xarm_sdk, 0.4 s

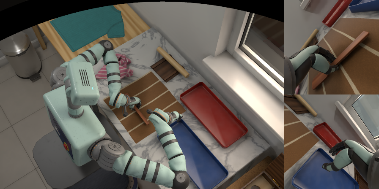R 445 -191 137, 0 0 -100, 100 1 0, 38, tips 13 14 105, 18 65 106, 3 65 105. L 367 44 16, 0 0 -100, -100 -1 0, 13, tips 13 -26 104, 20 -52 106, 5 -52 105. Base. Camera -51 -762 1694, 25 44 -86, 83 -56 -4
right.set_servo_cartesian([445.4, -190.6, 136.8, -179.9, 0.1, 90.4])
right.set_gripper_position(404)
right.move_thumb(12.6, 13.7, 104.6)
right.move_index(17.7, 64.6, 105.6)
right.move_middle(3.4, 64.8, 105.2)
left.set_servo_cartesian([366.8, 44.1, 15.8, -179.9, -0.1, -89.6])
left.set_gripper_position(141)
left.move_thumb(13.1, -25.9, 104.1)
left.move_index(19.6, -51.8, 105.6)
left.move_middle(5.5, -51.9, 105.4)
base.move(0.0, 0.0, 0.0)

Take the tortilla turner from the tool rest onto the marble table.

right.set_servo_cartesian([445.3, -190.8, 136.8, -179.9, 0.1, 90.4])
right.set_gripper_position(401)
right.move_thumb(12.7, 13.8, 104.6)
right.move_index(17.7, 64.8, 105.6)
right.move_middle(3.4, 64.3, 105.4)
left.set_servo_cartesian([366.8, 44.1, 15.9, -179.9, -0.2, -89.7])
left.set_gripper_position(210)
left.move_thumb(12.8, -22.5, 104.3)
left.move_index(18.9, -55.7, 105.8)
left.move_middle(5.5, -55.9, 105.7)
base.move(0.0, 0.1, 0.0)
